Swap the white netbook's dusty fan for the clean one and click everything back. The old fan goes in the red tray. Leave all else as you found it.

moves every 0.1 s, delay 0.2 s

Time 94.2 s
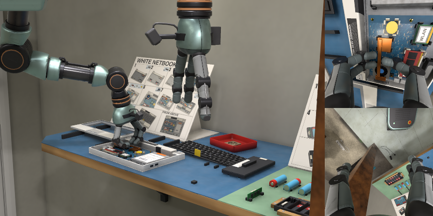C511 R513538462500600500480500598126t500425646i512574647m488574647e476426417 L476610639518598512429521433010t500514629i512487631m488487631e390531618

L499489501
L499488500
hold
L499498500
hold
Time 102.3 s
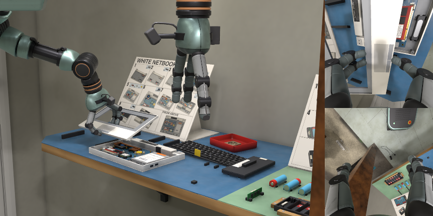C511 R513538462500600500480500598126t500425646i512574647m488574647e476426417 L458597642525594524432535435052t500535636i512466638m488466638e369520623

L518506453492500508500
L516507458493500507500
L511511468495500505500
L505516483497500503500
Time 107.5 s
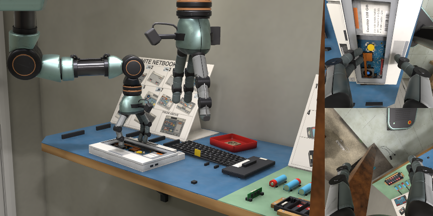C511 R513538462500600500480500598126t500425646i512574647m488574647e476426417 L480601624499600500428500431072t500544646i512455647m488455647e403535610

L498511500
L497513499
L497515499t500501500
L498514500
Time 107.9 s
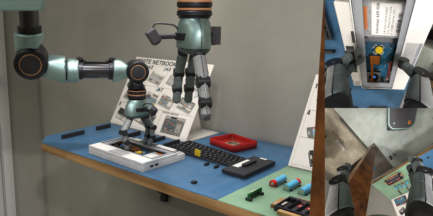C511 R513538462500600500480500598126t500425646i512574647m488574647e476426417 L482604626500600501428501431071t500544645i512456646m488456646e405535611

L498509500
L497498499i500500501m500500501
L497493499t500502501
Lt500501501
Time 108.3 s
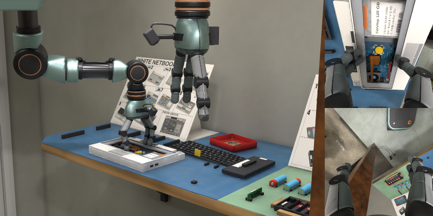C511 R513539461500600500480500598126t500425646i512574647m488574647e476426417 L481604626500600501428501431072t500545645i512456646m488456646e404536611

hold
Lt500499500
L498498500
L500493501t500494493i500508489m500508489
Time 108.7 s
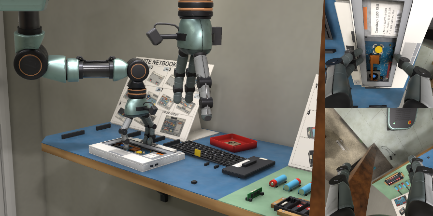C511 R513538462500600500480500598126t500425646i512574647m488574647e475426417 L481603626500600500428500431073t500546646i512456647m488456647e404535611

L500482501t500490489i500512484m500512484
L502479500500500499500t500489485i500511486m500511486
L505484499501500497500t500490489i500510492m500510492
L514489497502500493500i500510498m500510498
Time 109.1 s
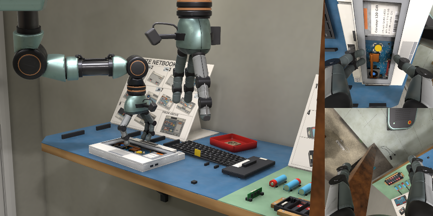C511 R513538462500600500480500598126t500425646i512574647m488574647e476426417 L481598626500600500428500431054t500538638i512467635m488467635e403535612

L525492494503500489500t500496498i500511499m500511499
L534493493504500486500t500497500i500511500m500511500
L537494493505500486500t500495500i500505500m500505500
L539496493504500489500t500493500i500504500m500504500
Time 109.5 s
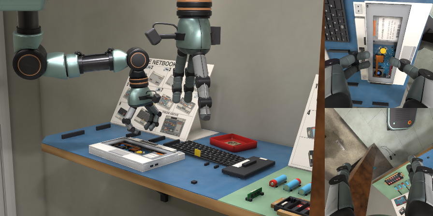C511 R513538462500600500480500598126t500425646i512574647m488574647e475426417 L490594624512599504429511431034t500529629i512478631m488478631e405536607

L542500492503500494500t500495500
L545505492501500501500t500496500
L546510492500499509500t500496500
L543512493499499512500t500495500
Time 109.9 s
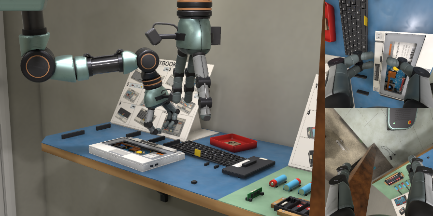C511 R513538462500600500480500598126t500425646i512574647m488574647e476426417 L509593621524597509431524432023t500523630i512483631m488483631e420537600

L537513494499499512500t500497498i500503499m500503499
L527514495499500510500t500498500i500501500m500501500
L517516496499500506500t500499500i500499500m500499500
L505517499i500499500m500499500
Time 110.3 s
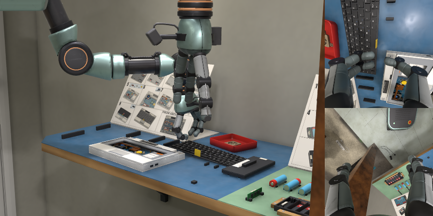C511 R514539462500600500480500598126t500425646i512574647m488574647e475426417 L526599619507599508429510431017t500518629i512484630m488484630e447528600

L499511501500500500500
L498503501500500500500
hold
hold
